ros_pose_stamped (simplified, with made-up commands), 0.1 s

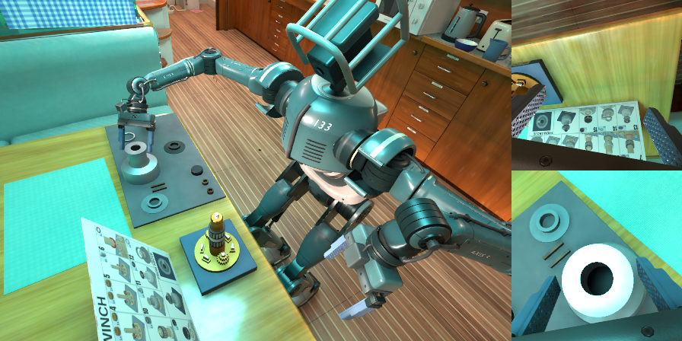R 508 -391 128, 34 47 -82, 82 -58 1, 86. L 317 358 253, 29 -18 -94, 50 86 -1, 110. Base. Camera 630 449 772, -45 -57 -68, -83 55 9
right_pose: {position: {x: 0.5083, y: -0.3910, z: 0.1285}, orientation: {x: -0.846, y: -0.440, z: -0.269, w: 0.135}}
right_gripper: {position: 0.0855}
left_pose: {position: {x: 0.3172, y: 0.3577, z: 0.2532}, orientation: {x: 0.256, y: 0.951, z: -0.048, w: 0.165}}
left_gripper: {position: 0.1100}
base: {forward: 0.0000, left: 0.0000, turn_left: 0.000}

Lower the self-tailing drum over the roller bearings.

right_pose: {position: {x: 0.5083, y: -0.3910, z: 0.1225}, orientation: {x: -0.846, y: -0.440, z: -0.270, w: 0.135}}
base: {forward: -0.0001, left: 0.0002, turn_left: 0.000}
